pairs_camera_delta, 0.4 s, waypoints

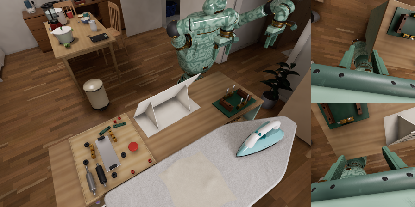R 382 -285 1019, 6 69 72, -87 39 -30, 89. L 726 -378 1112, 6 70 72, -86 39 -31, 41. Base. Camera 889, -6 -69 -72

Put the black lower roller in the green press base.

R: position x=-1 y=+1 z=+0 rotation rx=+0.0 ry=+0.1 rz=-0.1 | L: position x=-1 y=+1 z=-1 rotation rx=+0.0 ry=+0.0 rz=-0.1 | base forward=+1 left=-29 turn_left=+0.0
